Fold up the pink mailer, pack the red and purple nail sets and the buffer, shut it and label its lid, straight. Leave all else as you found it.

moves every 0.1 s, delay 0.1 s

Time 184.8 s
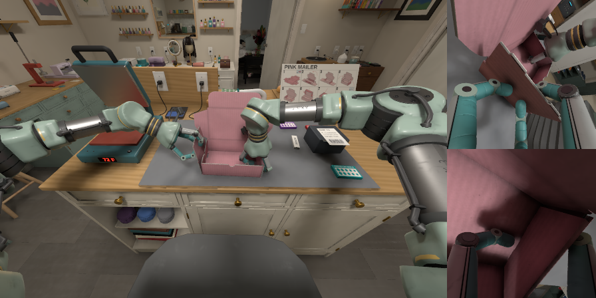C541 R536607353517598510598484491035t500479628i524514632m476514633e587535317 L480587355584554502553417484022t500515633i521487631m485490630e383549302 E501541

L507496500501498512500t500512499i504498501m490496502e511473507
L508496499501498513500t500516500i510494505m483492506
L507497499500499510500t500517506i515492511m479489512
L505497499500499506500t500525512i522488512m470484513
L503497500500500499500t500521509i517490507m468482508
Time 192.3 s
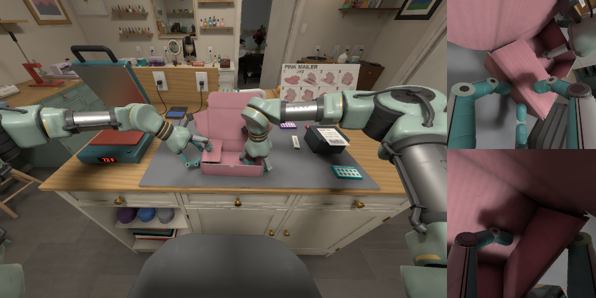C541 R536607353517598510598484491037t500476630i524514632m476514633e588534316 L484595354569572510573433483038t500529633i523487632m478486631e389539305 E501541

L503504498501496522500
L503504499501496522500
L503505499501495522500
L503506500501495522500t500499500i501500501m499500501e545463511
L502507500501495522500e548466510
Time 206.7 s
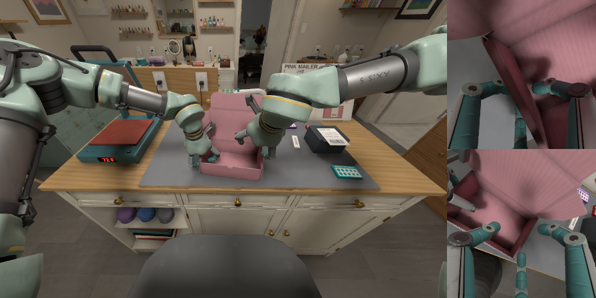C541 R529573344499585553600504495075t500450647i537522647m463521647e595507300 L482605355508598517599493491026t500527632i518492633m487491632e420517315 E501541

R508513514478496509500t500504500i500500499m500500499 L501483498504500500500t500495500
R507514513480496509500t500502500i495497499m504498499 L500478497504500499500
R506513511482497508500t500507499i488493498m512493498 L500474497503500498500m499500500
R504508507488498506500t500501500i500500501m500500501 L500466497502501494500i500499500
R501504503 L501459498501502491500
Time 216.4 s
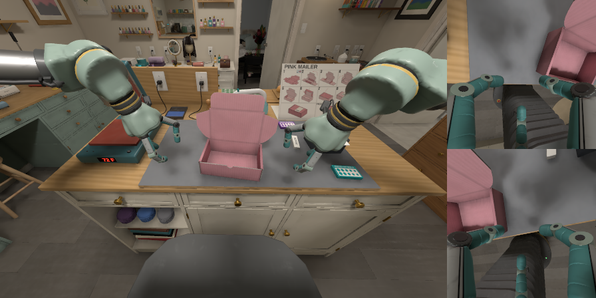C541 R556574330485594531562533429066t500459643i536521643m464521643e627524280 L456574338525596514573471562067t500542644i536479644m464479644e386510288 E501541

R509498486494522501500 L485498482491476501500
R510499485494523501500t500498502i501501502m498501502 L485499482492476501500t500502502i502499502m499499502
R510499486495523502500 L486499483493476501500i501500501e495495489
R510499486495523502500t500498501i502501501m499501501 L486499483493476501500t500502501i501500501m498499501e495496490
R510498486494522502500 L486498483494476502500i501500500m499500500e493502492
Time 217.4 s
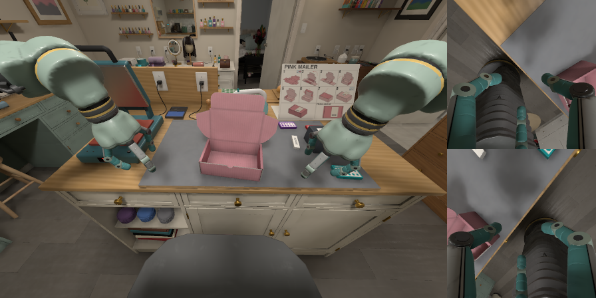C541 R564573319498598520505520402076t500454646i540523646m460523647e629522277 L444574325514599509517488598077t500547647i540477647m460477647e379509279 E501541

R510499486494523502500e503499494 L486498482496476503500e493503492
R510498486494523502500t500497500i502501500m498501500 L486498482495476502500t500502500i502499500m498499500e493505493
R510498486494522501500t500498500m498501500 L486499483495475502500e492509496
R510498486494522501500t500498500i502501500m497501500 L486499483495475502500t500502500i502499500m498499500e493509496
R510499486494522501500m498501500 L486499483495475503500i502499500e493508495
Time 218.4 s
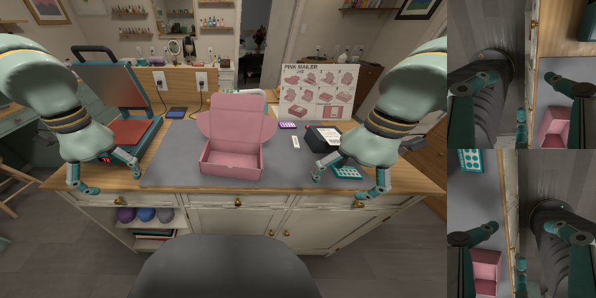C541 R573573308500600504445503416087t500449646i544526646m456526647e632524271 L432573312502600503450499587087t500552646i545474647m456474647e373513272 E501541

R506499492496512501500t500499500 L492499490497486501500
R503499495
hold
R500499498500501500500
hold
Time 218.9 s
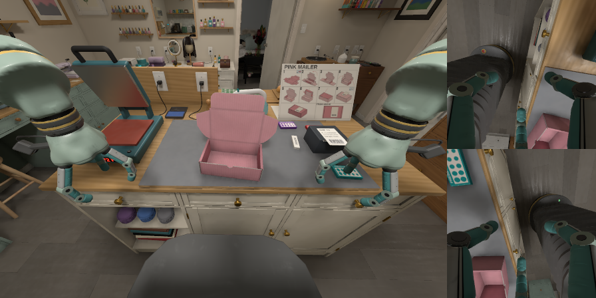C541 R575573306499600500434499425088t500448646i545526646m455526647e634525269 L430573309501600500438501578087t500552646i545474647m455474647e371514269 E501541

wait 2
Lt500502500i502499500m498499500
Lt500509502i508495502m492495502
Lt500517503i517490502m483490502
Lt500526500i522487500m478488500
Lt500518499i518490498m482490498
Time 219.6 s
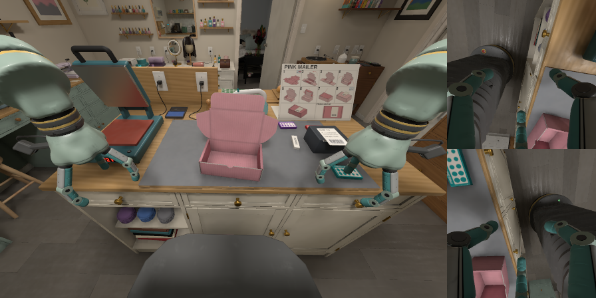C541 R575573306499600500434500425088t500448646i545526646m455526647e634525269 L430573309501600500438501578115t500565649i557467649m443467649e371514269 E501541

Lt500514498
hold
Lt500503499
Lt500499500
Rt500498501i502501501m498501501
Rt500491502i508505502m492505502
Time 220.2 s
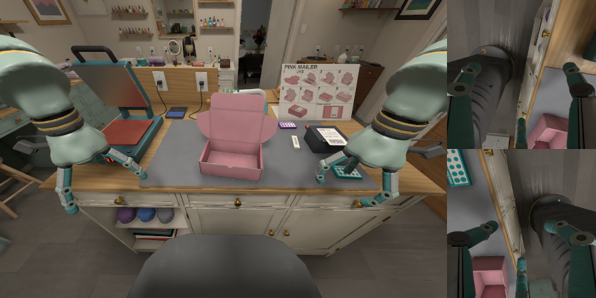C541 R575573306499600500434500425088t500448646i545526646m455526647e634525269 L430573309501600500438501578142t500583647i571459647m429459647e371514269 E501541

Rt500483502i517510502m483510502
Rt500475500i522512500m479512500
Rt500482499i518510498m482510498
Rt500488498
Rt500494499
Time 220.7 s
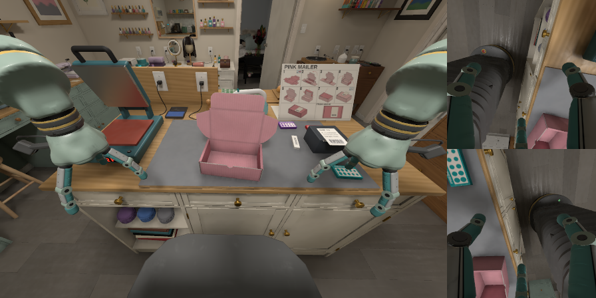C541 R575573306499600500434500425138t500423648i567538648m433539648e634525269 L430573309501600500438501578142t500582647i571459647m429459647e371514269 E501541

Rt500497499
hold
R500497499t500501500 L500497499
R500491499e499491501 L500491499e500495503
R500483499e499483501 L500483499e500486504
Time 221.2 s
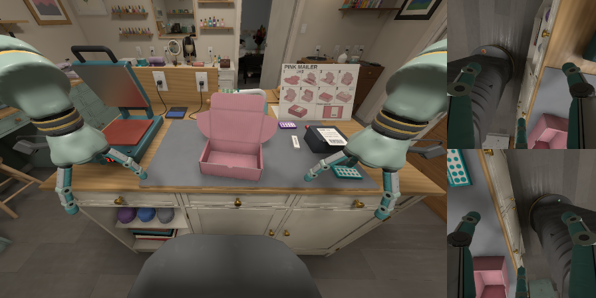C541 R575573306499600500434500425142t500418647i570541647m429541647e634525269 L430573309501600500438501578142t500582647i571459647m429459647e371514269 E501541

R500474499e499474502 L500474499e501476503
R500467499e499469502 L500467499e501470502
R500464499e498467501 L500463499e502467501
R500465499e498468501 L500465499e502468501
R500468499e499470502 L500468499e502470501
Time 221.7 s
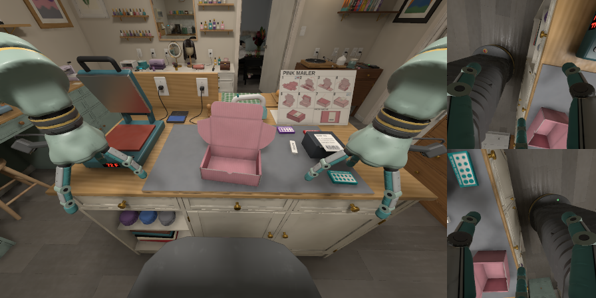C541 R575572306499600500434500425142t500418647i570541646m429541647e634524269 L430572309501600500438501578142t500582647i571459647m429459647e371514270 E501541

R500471499e499472502 L500471499e501472502
R500472499e499472502 L500472499e501472502
R500475499e500474502 L500476499e500474503
R500482499e500479502 L500483499e500479503
Le500488503
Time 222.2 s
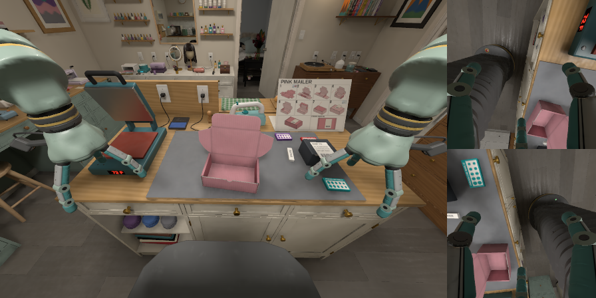C541 R575572306499600500434500425142t500418647i570541646m429541647e634524269 L430572309501600500438501578142t500582647i571459647m429459647e371514270 E501541

hold
L500498499
hold
hold
B502497504
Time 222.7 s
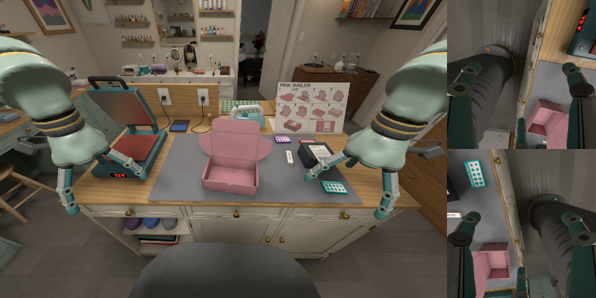C541 R575574306499600500434500425142t500418647i570541646m429541647e634525269 L430574309501600499438501578142t500582647i571459647m429459647e371515270 E501541

B508487514
B516475528
L505498502500500501500 B524464541
B529456550
B532453553
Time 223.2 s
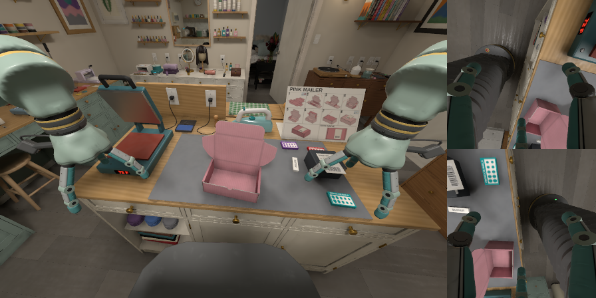C541 R576573307500600500434500425142t500418647i570541646m429541647e634525266 L431574310501600500438501578142t500582647i571459647m429459647e372514273 E501541

B530455551
B526461544
B519471534
B511483520
hold
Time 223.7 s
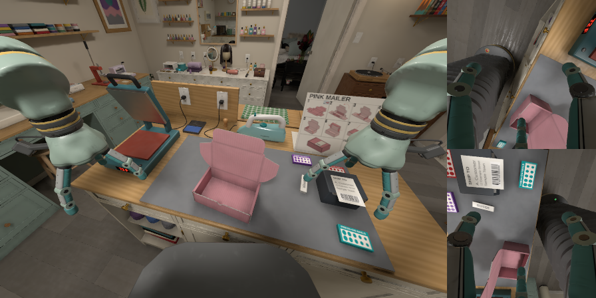C541 R574574305499600500434499425142t500418647i570541646m429541647e631525266 L429573309500600500438500578142t500582647i571459647m429459647e368515269 E501541

hold
hold
hold
R503501502500500500500
hold
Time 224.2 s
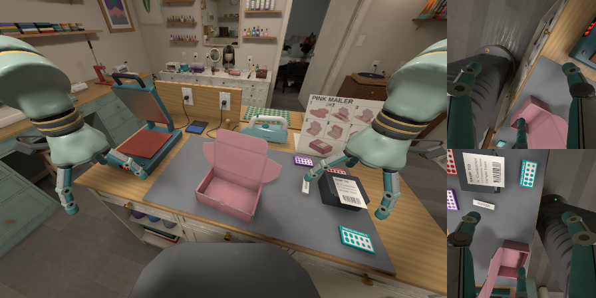C541 R575573306500600500434500425142t500418647i570541646m429541647e635525270 L430574309500600500438500578142t500582647i571459647m429459647e372515270 E501541

hold
hold
hold
hold
hold
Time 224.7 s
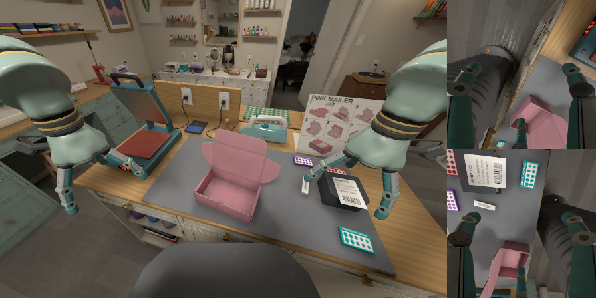C541 R575573306500600500434500425142t500418647i570541646m429541647e634525269 L430574309500600500438500578142t500582647i571459647m429459647e371515270 E501541

hold
E499500
E483498
E455495
E423490
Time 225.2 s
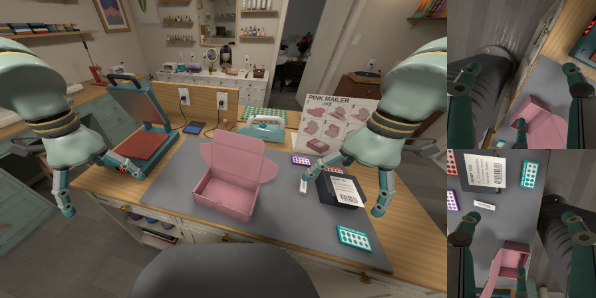C541 R572573308500600500437500423142t500418647i570541646m429541647e632525274 L427574307500600500435500576142t500582647i571459647m429459647e370515265 E499541

E402487
E400487
E420490
hold
hold
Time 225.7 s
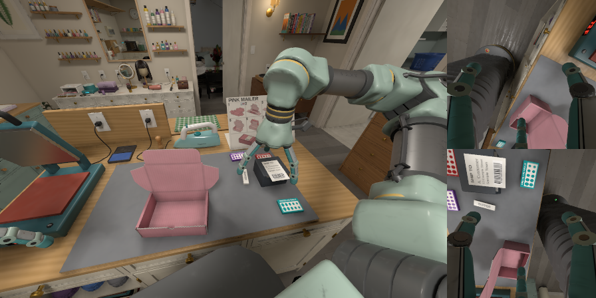C537 R530575331500600500478500402142t500418647i570541646m429541647e599526327 L401575265500600500408500539142t500582647i571459647m429459647e368516203 E473537

hold
hold
hold
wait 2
R504500505500502500500t500501500m501500500
R507502514500505500500t500504500i497499500m503498500
